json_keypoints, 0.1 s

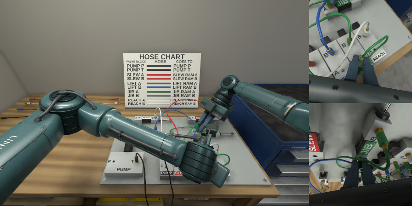R 529 -194 938, -30 52 -80, -87 -50 0, 10. L 357 -168 938, 43 -42 -80, -70 -72 0, 11. Base. Head 0 34. Camera 118 -1 1342, 83 0 -56, 0 -100 0
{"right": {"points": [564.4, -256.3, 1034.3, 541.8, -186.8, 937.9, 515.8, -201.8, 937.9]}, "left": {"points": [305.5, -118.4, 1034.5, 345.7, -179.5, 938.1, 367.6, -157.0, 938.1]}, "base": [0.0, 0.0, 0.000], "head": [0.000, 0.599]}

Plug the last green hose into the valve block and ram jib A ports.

{"right": {"points": [564.2, -255.6, 1035.2, 537.5, -188.5, 938.8, 520.1, -198.5, 938.7]}, "left": {"points": [305.7, -117.7, 1035.7, 349.6, -174.6, 939.1, 363.8, -160.0, 939.1]}, "base": [0.0, 0.2, 0.000]}
